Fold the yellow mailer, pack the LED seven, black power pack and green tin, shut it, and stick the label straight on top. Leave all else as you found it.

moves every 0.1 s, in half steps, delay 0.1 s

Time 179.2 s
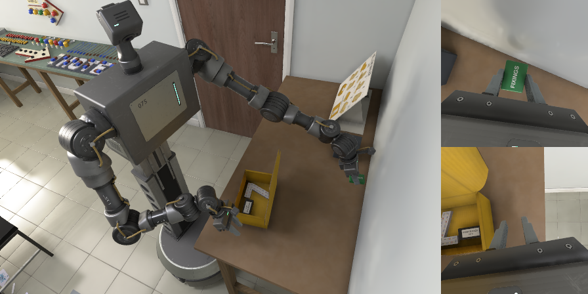C547 R485764375547587483475495403030e384725366 L615761426539591489473500404044e531686470

Re497472497 L500476500e501472498
L498484499e499484502
Le499492502
R500498500
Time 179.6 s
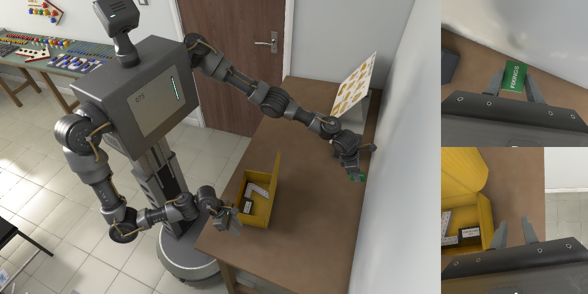C547 R485764375547587483475495403030e384721366 L615757426539591489473500404044e532682470

hold
hold
hold
L474508528
L448520556498502499500
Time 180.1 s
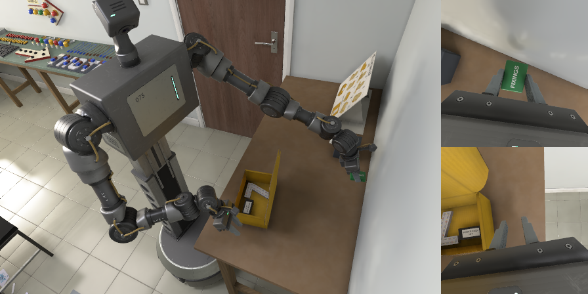C547 R485764375547587483475495403030e384721366 L614758426539591489473500404044e531684472

L428528582e441598619
L425524586499502498500
L424516583499502496500
L423510581498502491500
